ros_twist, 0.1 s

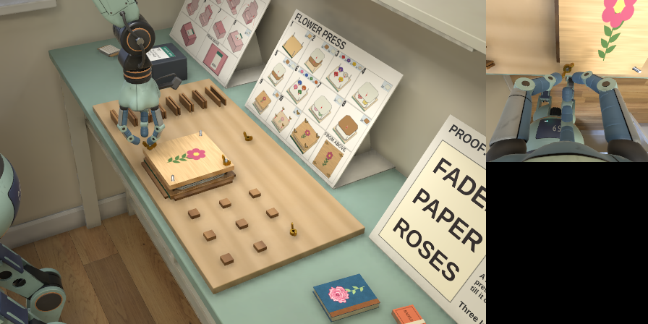R 363 1 899, 0 -2 -100, -34 -94 2, 20, tips 0 -18 146, 16 9 147, -15 9 147. Base. Camera 161 -1090 1632, 31 75 -59, 93 -36 3

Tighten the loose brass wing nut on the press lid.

twist: {linear: {x: 0.013, y: -0.013, z: 0.001}, angular: {x: 0.04, y: 0.04, z: 2.19}}
gripper: {position: 0.020}
thumb: {thumb_x: 0.000, thumb_y: 0.000, thumb_z: 0.000}
index: {index_x: 0.000, index_y: 0.000, index_z: 0.000}
middle: {middle_x: 0.000, middle_y: 0.000, middle_z: 0.000}
cmd_vel: {linear: {x: 0.000, y: 0.000}, angular: {z: 0.00}}
